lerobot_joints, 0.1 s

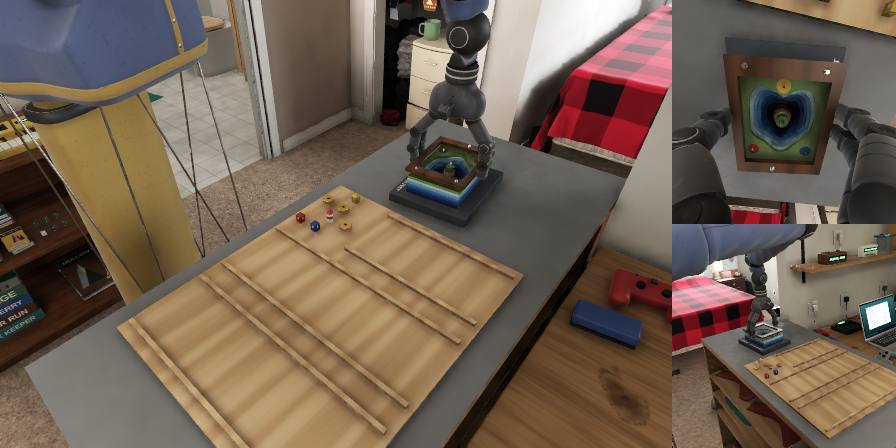R joints 96 5 -114 80 -68 10 -4, 813 109 947, -1 1 -100, -98 19 1, 127, tips 0 -77 177, 15 73 178, -15 72 178. Torso joints 806. Camera 953 -728 1438, -35 69 -63, 91 42 -4
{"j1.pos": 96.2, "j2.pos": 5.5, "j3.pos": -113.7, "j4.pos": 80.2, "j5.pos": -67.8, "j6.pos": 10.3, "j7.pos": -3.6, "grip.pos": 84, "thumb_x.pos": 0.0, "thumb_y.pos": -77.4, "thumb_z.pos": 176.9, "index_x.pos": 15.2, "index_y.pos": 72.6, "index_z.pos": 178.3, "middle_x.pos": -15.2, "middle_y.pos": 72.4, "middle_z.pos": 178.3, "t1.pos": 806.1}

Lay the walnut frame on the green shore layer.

{"j1.pos": 95.8, "j2.pos": 5.4, "j3.pos": -113.9, "j4.pos": 80.0, "j5.pos": -67.5, "j6.pos": 9.9, "j7.pos": -3.8, "grip.pos": 74, "thumb_x.pos": 0.0, "thumb_y.pos": -60.4, "thumb_z.pos": 179.4, "index_x.pos": 15.2, "index_y.pos": 60.1, "index_z.pos": 179.8, "middle_x.pos": -15.2, "middle_y.pos": 58.9, "middle_z.pos": 179.8, "t1.pos": 806.2}
